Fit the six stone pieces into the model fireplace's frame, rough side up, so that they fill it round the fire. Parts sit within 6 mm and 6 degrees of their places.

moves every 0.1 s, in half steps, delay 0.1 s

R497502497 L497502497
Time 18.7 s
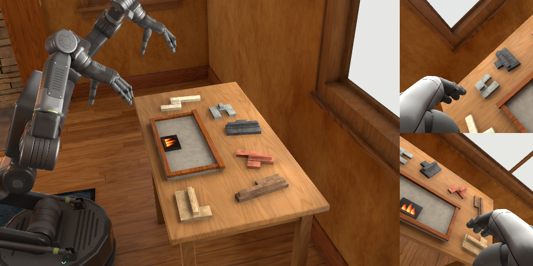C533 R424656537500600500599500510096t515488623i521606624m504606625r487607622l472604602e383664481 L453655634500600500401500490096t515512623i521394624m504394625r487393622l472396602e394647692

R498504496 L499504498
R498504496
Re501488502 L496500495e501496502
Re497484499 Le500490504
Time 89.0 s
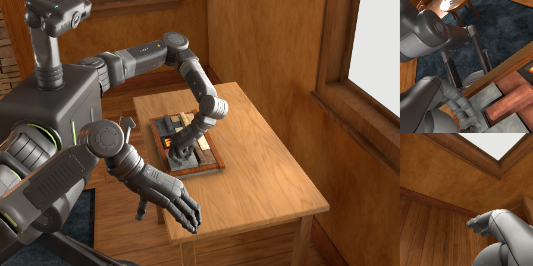C533 R475657407500600499599500484096t515488623i521606624m504606625r487607622l472604602e389629359 L476717542498600505598501521010t515465623i523440625m506440624r490457555l478458550e464643606

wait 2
L496502502
L496506502502498499500
L497510503
L496510502
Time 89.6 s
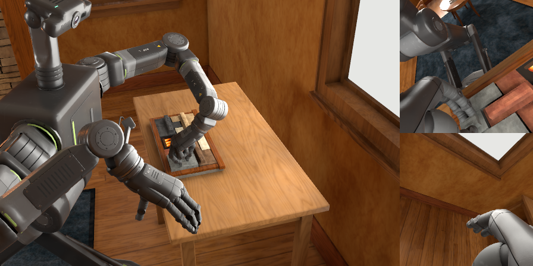C533 R475657407500600499599500484096t515488623i521606624m504606625r487607622l472604602e389629359 L476718542498600505598501522010t515465623i523440625m506440624r490457555l478458550e464643606

L496506502
hold
hold
L496502502t501482493i499511496m500509496
L496504502t500494498i500504499m500503499
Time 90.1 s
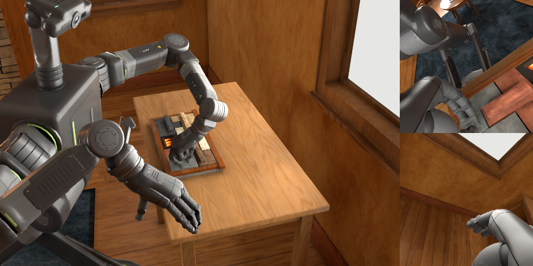C533 R475657407500600499599500484096t515488623i521606624m504606625r487607622l472604602e389629359 L476719542498600506597501522010t515465623i523440625m506440624r490457555l478458550e464644606

L496502502t500501500i500499500m500499500
Lt500501500i499498500
L497498503t500501500i499498500m500498500
L496492502t500501500i500498500m500498500
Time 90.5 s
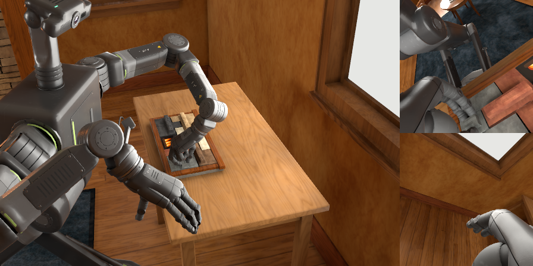C533 R475657407500600499599500484096t515488623i521606624m504606625r487607622l472604602e389629359 L475719542498600506597501522014t515468624i523439625m506439625r490457555l478458550e464644606

L496476502t500506500i500495500m500494500r500501502l500501501
L494456501t500512500i501489500m500488500l501503503
L482434494t500512500i501489500r500501505l500501504
L471418488497500499500r500501504l501501503
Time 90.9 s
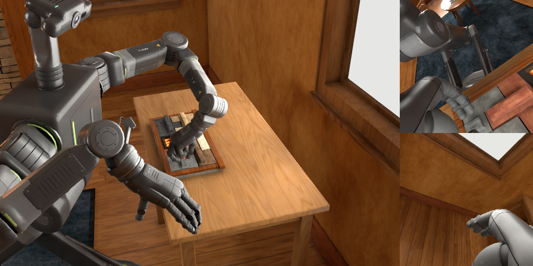C533 R475657407500600499599500484096t515488623i521606624m504606625r487607622l472604602e389629359 L475714542498600506597501522026t515474624i523433625m506432625r490458557l478460552e463642607

L461416484493500499500r500501507l501500506
L454424483492500497500t500501501m500499501
L459442485494500496500r500501504
L468458487r500500502e513482486
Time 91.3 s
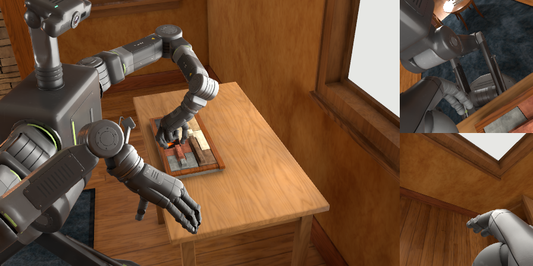C533 R475657407500600499599500484096t515488623i521606624m504606625r487607622l472604602e389629359 L468696539500600502598500522041t515482624i524425625m506426625r490460564l479461558e459636611

L482480494498500501500l500500501
L493496499
hold
hold
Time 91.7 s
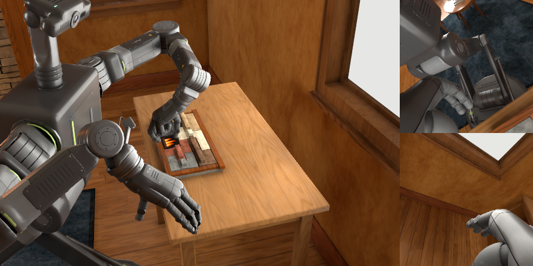C533 R475657407500600499599500484096t515488623i521606624m504606625r487607622l472604602e389629359 L464691537501600500598499522041t515481625i524425625m506425626r490460566l479461560e458633611

hold
hold
hold
hold
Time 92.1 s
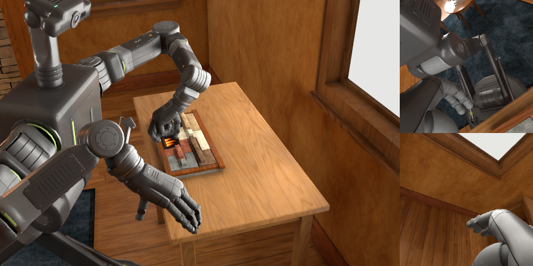C533 R475657407500600499599500484096t515488623i521606624m504606625r487607622l472604602e389629359 L464691537500600500598500522041t515481625i524425625m506425626r490460566l479461560e458634611

hold
hold
hold
hold
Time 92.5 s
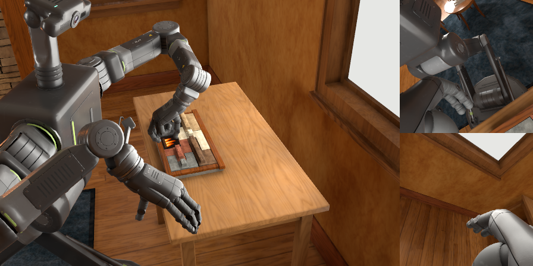C533 R475657407500600499599500484096t515488623i521606624m504606625r487607622l472604602e389629359 L464691537500600500598500522041t515481625i524425625m506425626r490460566l479461560e458634611

done
